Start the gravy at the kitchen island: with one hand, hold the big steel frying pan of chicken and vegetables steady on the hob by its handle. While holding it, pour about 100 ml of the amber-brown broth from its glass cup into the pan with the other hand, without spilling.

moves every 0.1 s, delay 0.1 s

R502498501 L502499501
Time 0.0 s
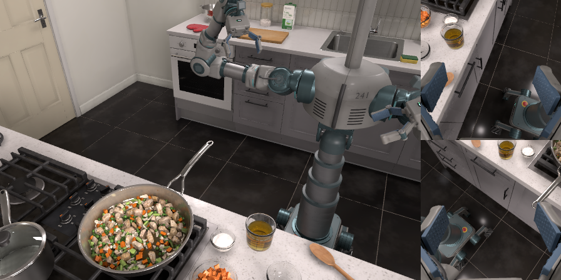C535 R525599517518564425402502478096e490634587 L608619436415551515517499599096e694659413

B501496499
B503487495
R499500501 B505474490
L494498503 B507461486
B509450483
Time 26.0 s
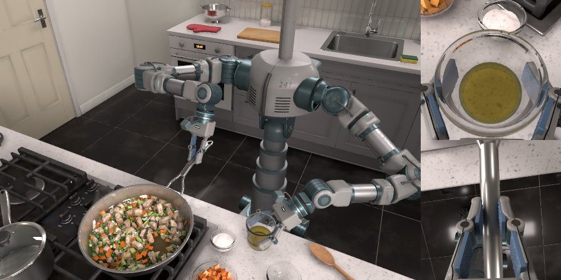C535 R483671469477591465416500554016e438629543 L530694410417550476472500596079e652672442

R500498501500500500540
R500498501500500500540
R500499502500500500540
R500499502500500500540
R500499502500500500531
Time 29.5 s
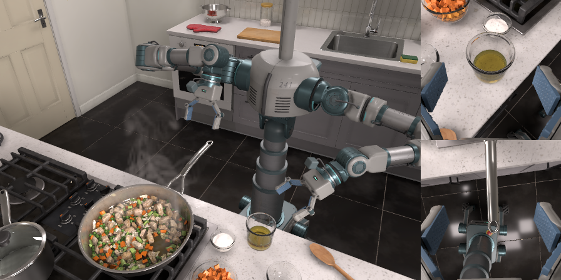C535 R489643477477591465416500554096e441611545 L549669416417550476472500596096e672639450

hold
hold
hold
hold
hold
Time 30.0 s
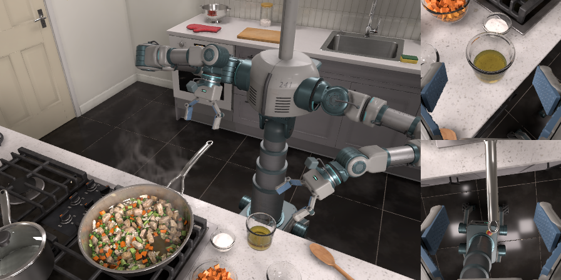C535 R489643477477591465416500554096e441611545 L549669416417550476472500596096e672639450

hold
hold
hold
hold
hold
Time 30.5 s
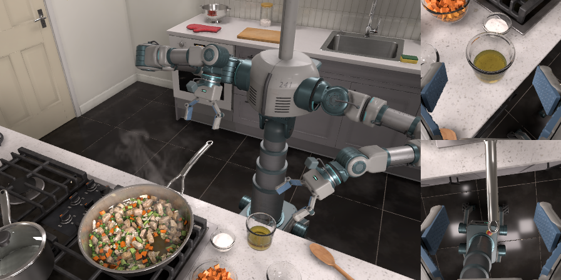C535 R489643477477591465416500554096e441611545 L549669416417550476472500596096e672639450

hold
hold
hold
hold
hold
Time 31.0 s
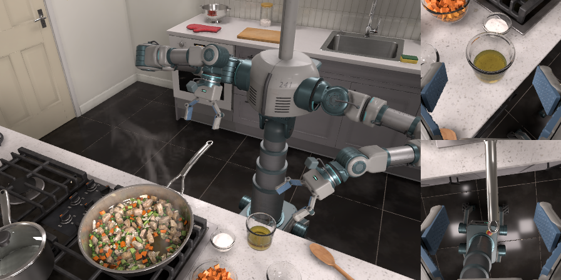C535 R489643477477591465416500554096e441611545 L549669416417550476472500596096e672639450

hold
hold
hold
hold
hold
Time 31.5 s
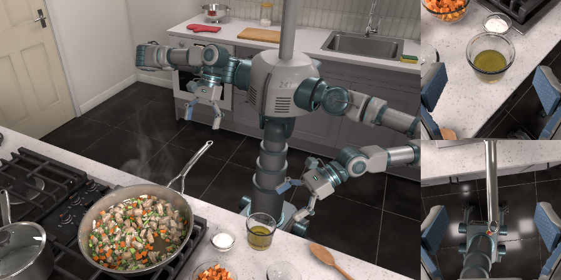C535 R489643477477591465416500554096e441611545 L549669416417550476472500596096e672639450

hold
hold
hold
hold
hold
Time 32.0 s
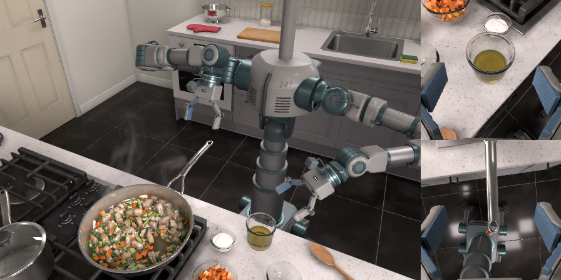C535 R489643477477591465416500554096e441611545 L549669416417550476472500596096e672639450

hold
hold
hold
hold
hold
